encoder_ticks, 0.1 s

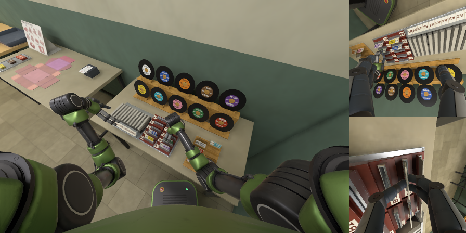R joints -30 10 93 -9 -92 -119, 444 40 70, -35 30 -89, -78 44 45, 0, tips 0 -9 145, 12 7 147, -12 7 147. L joints 31 16 126 18 -104 -155, 502 362 315, 16 -42 -89, 82 56 -12, 126, tips 0 75 145, 12 -74 147, -12 -74 147. Torso joints 726. Base. Camera 104 0 878, 56 -1 -83, -2 -100 0
1703,2163,3101,1941,998,698,0,0,-9,145,12,7,147,-12,7,147,2399,2230,3485,2252,862,286,126,0,75,145,12,-74,147,-12,-74,147,726,0,0,2048

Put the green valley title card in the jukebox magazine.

1702,2163,3100,1940,998,698,0,0,-10,145,12,8,147,-12,8,147,2399,2230,3485,2252,862,286,126,0,75,145,12,-74,147,-12,-74,147,726,0,0,2048
